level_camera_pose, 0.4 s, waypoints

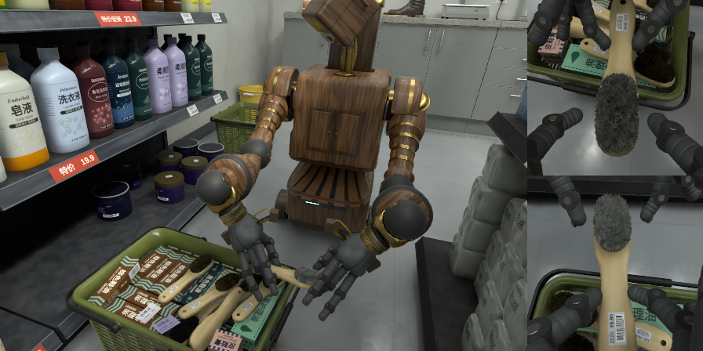R 41 532 608, 59 79 -18, -23 -5 -97, 23, tips 0 -21 143, 23 87 141, 0 19 146, -23 77 145. L 137 531 582, -63 76 13, 25 4 97, 63, tips 0 41 145, 23 -102 130, 0 -40 146, -23 -101 131. Camera 880, 1 44 90, 100 -3 0
R510633402559579482477495403023t500500500i500500500m500500500r500500500 L534633395437576513525504597063t500500500i500500500m500500500r500500500

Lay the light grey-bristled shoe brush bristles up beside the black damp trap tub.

R510633402559579482477495403008t500522491i500502499m500465482 L535632395437576513525504597064r500498498
